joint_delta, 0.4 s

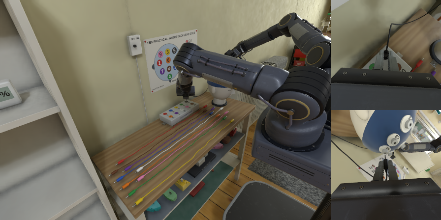R joints 43 59 23 54 29 86 -77, 580 -314 246, 15 93 -33, -72 34 60, 11. L joints 2 78 24 66 -39 14 -21, 673 -54 81, 43 -51 -75, -77 -64 0, 10. Torso joints 555. Base. Camera -1 703 577, 66 -56 -50, -68 -73 -9

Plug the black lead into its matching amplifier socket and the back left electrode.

R505498502528501478481489 L506518505488499496490490
